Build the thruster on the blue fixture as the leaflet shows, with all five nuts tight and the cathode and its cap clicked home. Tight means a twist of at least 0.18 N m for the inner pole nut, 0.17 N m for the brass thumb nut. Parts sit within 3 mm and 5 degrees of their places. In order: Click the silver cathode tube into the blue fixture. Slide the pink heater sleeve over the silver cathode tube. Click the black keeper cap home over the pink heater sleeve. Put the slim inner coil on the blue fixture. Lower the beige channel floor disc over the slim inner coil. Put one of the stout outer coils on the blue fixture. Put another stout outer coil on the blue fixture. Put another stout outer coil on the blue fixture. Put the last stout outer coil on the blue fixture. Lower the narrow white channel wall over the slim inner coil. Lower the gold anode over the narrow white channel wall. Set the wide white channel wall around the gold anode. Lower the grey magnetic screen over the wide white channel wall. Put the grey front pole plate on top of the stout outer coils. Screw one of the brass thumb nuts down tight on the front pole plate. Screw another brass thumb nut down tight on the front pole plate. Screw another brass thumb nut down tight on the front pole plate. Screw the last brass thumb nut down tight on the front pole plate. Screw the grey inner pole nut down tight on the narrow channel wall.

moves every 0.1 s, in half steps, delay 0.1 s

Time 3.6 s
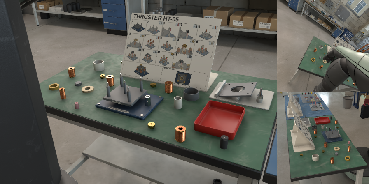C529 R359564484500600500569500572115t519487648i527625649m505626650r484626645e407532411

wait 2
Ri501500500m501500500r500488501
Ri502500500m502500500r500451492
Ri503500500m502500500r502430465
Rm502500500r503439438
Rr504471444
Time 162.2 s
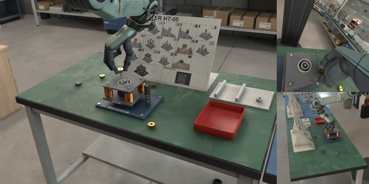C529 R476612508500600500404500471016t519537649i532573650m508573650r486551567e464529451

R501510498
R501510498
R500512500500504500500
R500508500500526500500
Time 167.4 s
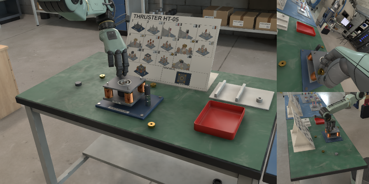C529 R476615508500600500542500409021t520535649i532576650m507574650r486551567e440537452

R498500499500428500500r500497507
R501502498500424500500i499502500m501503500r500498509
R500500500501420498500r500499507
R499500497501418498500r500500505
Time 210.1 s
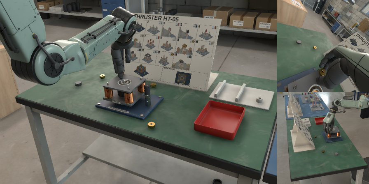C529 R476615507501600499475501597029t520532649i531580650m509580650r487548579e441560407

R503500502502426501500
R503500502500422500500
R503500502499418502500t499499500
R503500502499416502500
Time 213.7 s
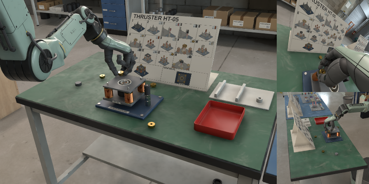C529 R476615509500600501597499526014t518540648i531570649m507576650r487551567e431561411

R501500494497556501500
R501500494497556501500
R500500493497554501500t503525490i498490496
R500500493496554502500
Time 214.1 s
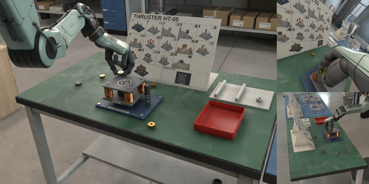C529 R476615509501600501599499485014t517540648i531570649m508576650r487551567e431556423

R500500493496556502500
R500500493497556501500
R498500492499554502500t505528490
R498500492498556503500t506529489m499481492
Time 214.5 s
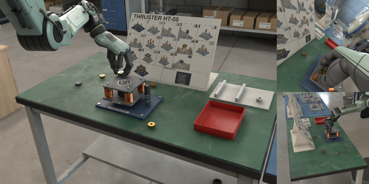C529 R477615509501600501584500446013t515540648i531568648m508576650r487551567e434549436

R498500492498556503500
R497500494498556503500
R495500493498556503500t510528489i497493497
R495500493498556503500
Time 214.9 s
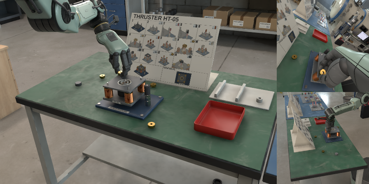C529 R477615509501600501556500417012t513540647i531567648m508576650r487551567e439539449

R495500493498554503500t512527490m500482493
R492500493498552503500i498494498m499480491
R494500494500544504500
R494500494500526504500t514527490i498492497m498481491
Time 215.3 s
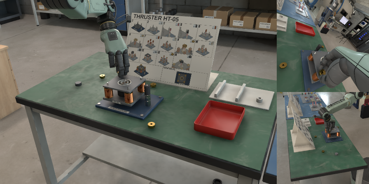C529 R477615509501600500522500402013t512540647i531569648m508576650r487551567e445527460

hold
R491500495499502502500
Rt516527491m500482492
hold
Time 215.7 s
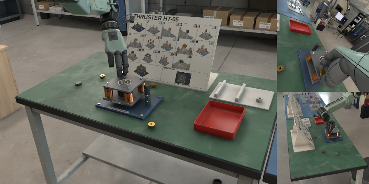C529 R477615509501600500519500402013t514540648i531569649m508575650r487551567e445526461

Rt509517495i498495498m500489496
Rt500503499i499499499m499498499
R495500497499500502500t499500500i499500500m499500500
R495500497499498502500t499499500i500501500m499501500
R495500497501490503500
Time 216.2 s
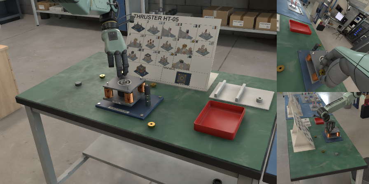C529 R477615508501600500520500402017t513537648i531571649m508576650r487551567e445526461

R494500499499470502500t501500500i500501500m500501500
R495502497499454502500t501497500i500503500m500504500
R495502497499444502500t503493500i499507500m500506500r500498505
R497502498499436502500t505493500i499508501m500504500r500497507
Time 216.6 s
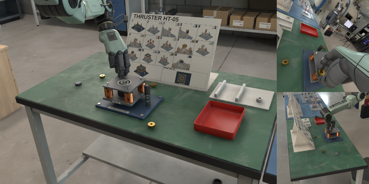C529 R476615508500600500548500412024t514534648i531575649m507580650r487551568e440537451

R497500498500430500500t505497501i499506501m501503500r500498509
R497500498500424500500i500502501m501500500r500499507
R497502498500418500500r500500505
R498502496500414500500t501501500m500499500r500500503
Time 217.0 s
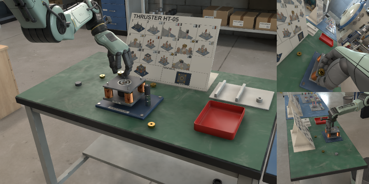C529 R476615508499600500588501452031t519531649i531581650m508582650r487548578e433550434

R498500496501414498500m500499500
R498500496501416498500
R499502497500418500500
R499502497500422500500
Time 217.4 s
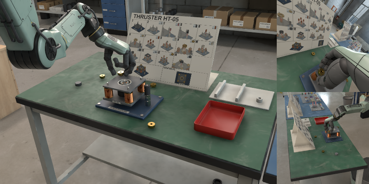C529 R476615508499600500599501514030t519532649i531580650m508581650r487549579e431559415

R501500498501428498500
R499500497501452498500
R499500497500480500500
hold
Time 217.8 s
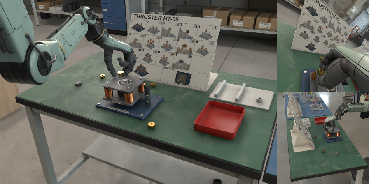C529 R476615507500600500588500548030t519532649i531580650m508581650r487549579e431562406

hold
Rt500501500i500498500m500499500
R500500500502502501500t500505500i500495500m500495500
Rt500506500i500494500m500494500
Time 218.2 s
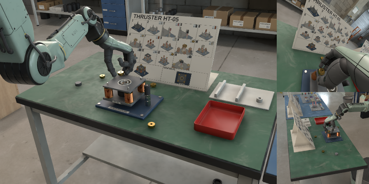C529 R476615507500600500588500547027t520533649i531579650m508579650r487549579e431562406

R500500500500506500500t500505500i500494500m500494500
R500500500500524500500t500505500i500499500m500499500
R497502501500540500500t500501499i499497499m500498499
R497502501498550499500t501515495i498491497m499492496r500500499
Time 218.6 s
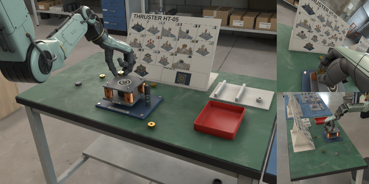C529 R476615508500600501595500532019t519538649i531576651m508576650r487549579e431561409

R500500500498554499500t504528489i497483494m499484493r500500496
R500500500497554501500t505537483i497478492m499479490
R501498498499554502500r500500496
R501498498500554500500t508536484i496481493r500500497
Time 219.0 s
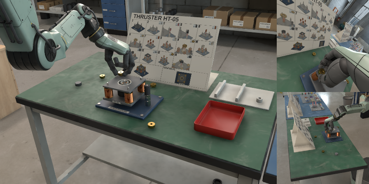C529 R476616508500600501600500491013t515541647i533571649m509575650r487549575e431557421

R501498498498556499500t510536484i495483493r500500497
R499498497497556501500t512534485i495485494m498480491r500501497
R499498497499554502500t515531487i496487495m498482492r500501497
R499498497499554502500t516528489i497488495m498483493r500501497
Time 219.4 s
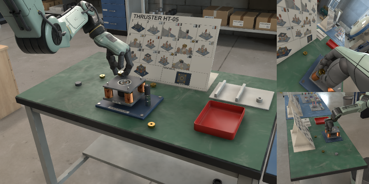C529 R476616508501600500587499451012t510542647i532571649m509574649r487550571e433551434

R499498497499556502500t518526491i497488496m498485494r500501497
R499498497499556502500t518524492i497489496m499486494r500501497
R501498498499556502500t519523492m499488495r500501498
R503500502501556503500t518522493m500493497r500501499
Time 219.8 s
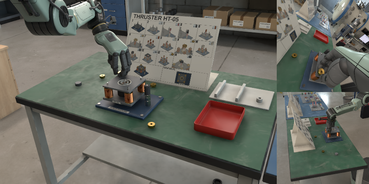C529 R476615508501600500560499420010t512542647i532573650m508569648r487551568e437541447

R504500505501556503500t518520493i496488496m500496498
R507500504501554503500t518519494m500499500
R507500504501550503500t517518495i496488496
R508500502502534501500
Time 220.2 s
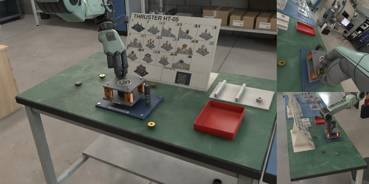C529 R475615508501600499524499403010t513542647i531574650m507568648r487551568e444528459

hold
Rt517516495i497488496m500501500
R510500503t516514496i498489496m500499499
Rt516513496i498488496m500500499
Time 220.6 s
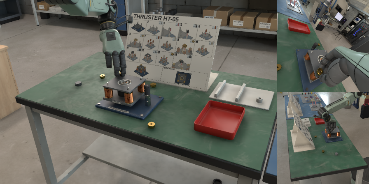C529 R475615508500600499519499402009t513542647i531574650m507568647r487551568e445526460

Rt513511497i498490497
Rt506505499i499496499m500500501
R511500504502498501500t500501500i500501500m500501501
Rt501500500m500501501
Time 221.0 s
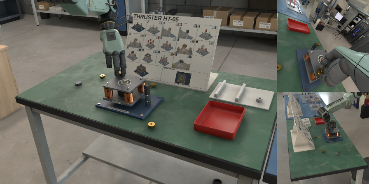C529 R475615508500600499519499402010t510541647i531575650m507567647r487551568e445526461

R507500504503496499500t502499500i500501500m500502500
Ri500501500m500502500
R505498503500496500500t503498500i500503500m500504500
R511482504500492500500t505494500i500506500m500509501r500499502
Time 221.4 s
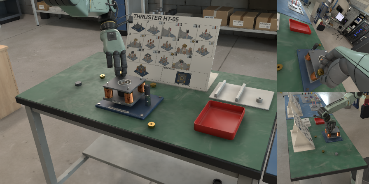C529 R476615508500600499521499402016t511538647i531576650m507570648r487551568e445527460

R517460507502486501500t508489501i500508500m501514502r500499506
R533472514502466501500t508486501i500510500m501517502r500497508
R554502522500442500500t504488501i500509500r500498508
R559520525500430500500t501494501i500505500r500499506
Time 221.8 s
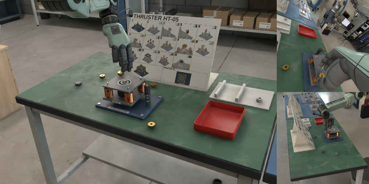C529 R483611510500600499545500411043t519525648i531587650m508588650r487548576e445531456

R555526525501426498500t500498500m500501500
R552526523501424498500r500500502
R550526522503422499500
R551528520504422498500
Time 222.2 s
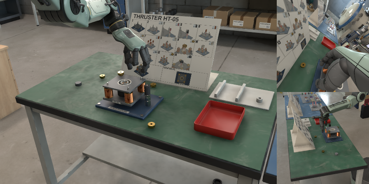C529 R495616515499600499586501448047t519523648i531589650m508589650r487548579e444540448

R549532519504424498500
R550538522503426499500
R550546522502430497500
R535546515504450498500
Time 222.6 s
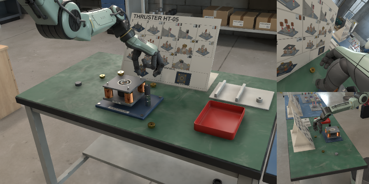C529 R506625520499600498600501501047t519523648i531589650m508589650r487548579e446546438

R517542507503474499500
R505528503
R501510503504496498500
R499500502
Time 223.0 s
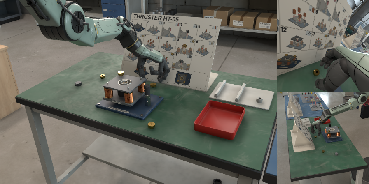C529 R508631521500600499599500513047t519523648i531589650m508589650r487548579e447546437

hold
Ri500498500m500499500
R502510504t500504500i500495500m500496500
R504522509t500507500i500491500m500492500
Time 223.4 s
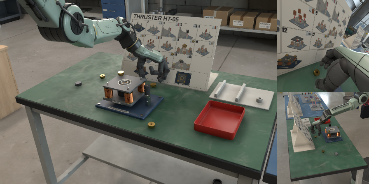C529 R508632521500600500599500513045t519524648i531587650m508588650r487548579e447546438

R504526509t500510500i500490500m500490500
R502524508t500510500i500489500m500489500
R501518505t500510500i500489500m500489500
R502514501t500509500i500494500m500495500
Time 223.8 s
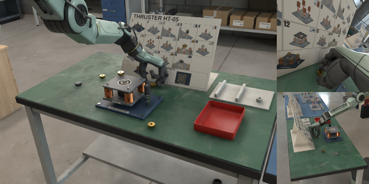C529 R509637523500600500599500513020t519535648i531575650m508575650r487548579e450542443

R501508498t500505501m500495500
Rt501501499i499498499m500499499
Rt501505497i499496498m500497498r500500498
Rt501509497i499494498m500496498r500500496
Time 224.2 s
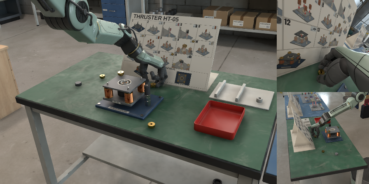C529 R509638523500600500599500513018t520536649i531572650m508573650r487548579e450541444

Rt501509497
Rt500508498i499496499m500497499r500500496
Rt500509498r500500497
Rt500505499i499497499m500498499r500500497
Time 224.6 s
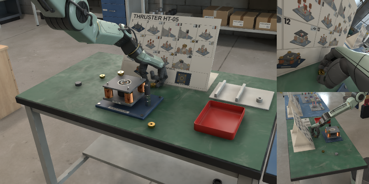C529 R509638523500600500599500513017t519536648i531572650m508573649r487548574e450541444

R500490500500492500500r500501497
R499474497500484500500t501506498r500501497
R497468494500472500500r500501497
R494468490500460500500r500501497
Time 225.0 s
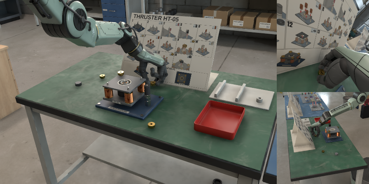C529 R508634522500600500597500525017t519536648i531572650m508573649r487550570e448547436

R495474488500454500500t501507499
R495478488500454500500t501508499i500496499m500497499r500501498
R496482486500456500500r500502499
R496484486502456501500t501508498m499496499
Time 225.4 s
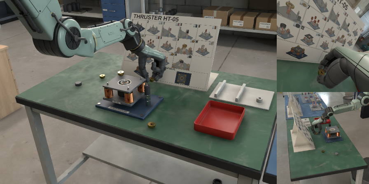C529 R507628519501600500583500557017t520537648i531572650m508573650r487551568e446554424

R495486488502456501500
R495486488500456500500t501510497i499494498m500494498
R495488488500456500500
R495488488500458500500
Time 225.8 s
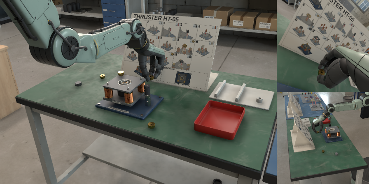C529 R506625517501600500559500581016t520537648i531572650m508573650r487552567e446556417

R496488486499456502500
R495488488499454502500
R495486488502452501500
R495486485500450500500
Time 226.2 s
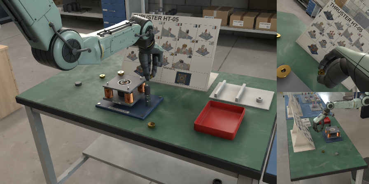C529 R505623514501600500527499596016t520537648i532572650m509573650r487552567e449557415

R495486485499448502500
R495488485499444502500
R495486485499440502500
R495484485499436502500
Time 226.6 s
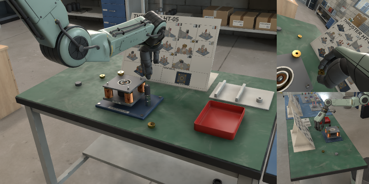C529 R503620511501600501485499599016t520537648i532572650m509573650r487552567e455554417

R494482483497430501500
R491482479497426501500
R491480479496424502500
R491478479496422502500
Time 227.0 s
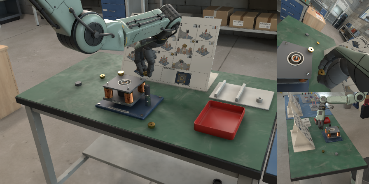C529 R501616507501600501435500576016t520537648i532572650m509573650r487552567e466546425

R491476476497418501500
R488476472497416501500
R486474469496416502500
R483474465496416500500
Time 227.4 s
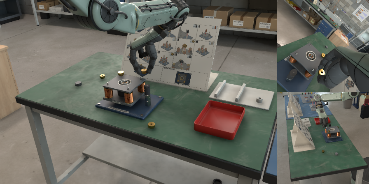C529 R499610501500600502403500523016t520537648i532572650m509573650r487552567e473536436

R487492470496432500500
R489516480496454500500
R495518488496476500500
hold
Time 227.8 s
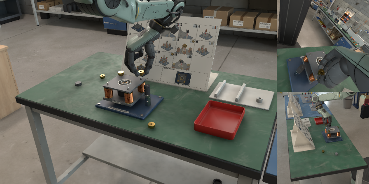C529 R497612496500600501401500485016t520537648i532572650m509573650r487552567e474531442

R500498500
hold
hold
hold
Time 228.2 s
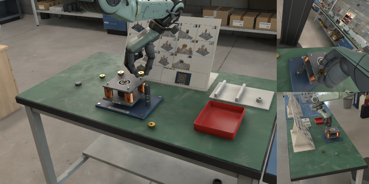C529 R497611496500600500401500485016t520537648i532572650m509573650r487552567e474530442

R499504502
R497506501
R498508499
R500510500
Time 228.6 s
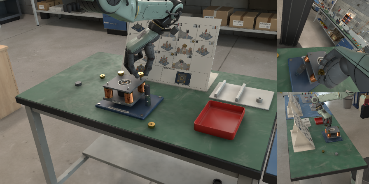C529 R496613496500600500401500485016t520537648i532572650m509573650r487552567e474530443

R500510500
R500510500500504500500
R500506500500528500500
R501502498500552500500
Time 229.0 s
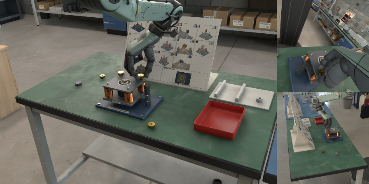C529 R496614496500600500400500494016t519536648i531571650m509572649r487552567e474531441

R501502498502564501500
R501504498502572501500
R501504498500576500500
R501502498500580500500
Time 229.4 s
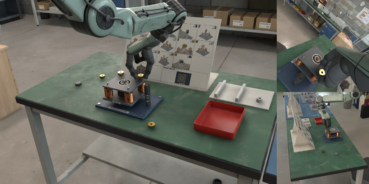C529 R496614496500600499411500545016t519536648i531571650m509573650r487552567e467545427

R501502498501584498500
R499502497503586499500
R499502497503584499500
R499502497500580500500
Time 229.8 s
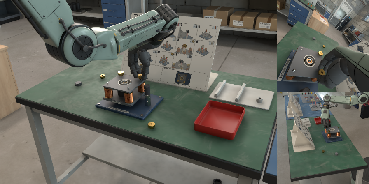C529 R496614496500600500455500589016t519537648i531571650m509573650r487552567e454556411

R499502497500576500500
R499502497501572498500t503510498i499496500m499494498
R499502497501566498500
R499502497501562498500
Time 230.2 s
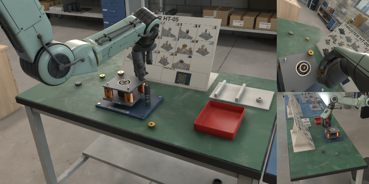C529 R496614496500600500508500600016t520537648i532572651m508573650r487552567e442561402

R499502497500560500500
R499502497500556500500i498494498
R498502499501556498500
R498502499501556498500
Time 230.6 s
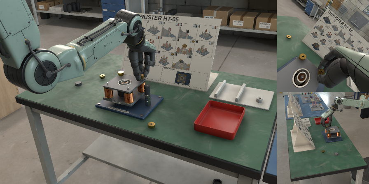C529 R496614497500600500549500587016t520537648i531572651m508572650r487552567e436563398

R499502497500554500500
R499502497498554499500
R498502499498556499500
R498502499500558500500
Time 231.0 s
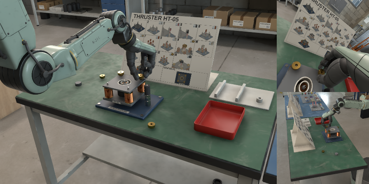C529 R496614497500600500580500559016t520537648i531572651m508572650r487552567e434563399

R499502497499560502500
R498502499497562501500
R498502499497568501500
R498502499498570499500t500510497
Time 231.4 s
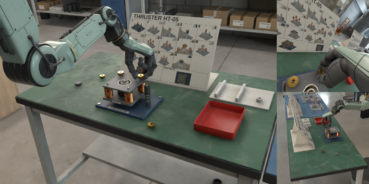C529 R496614496500600501599500515016t521537648i531572651m508572650r487552567e435561407

R498502499498574499500
R498502499499578502500
R498502499499582502500
R498502499497582501500
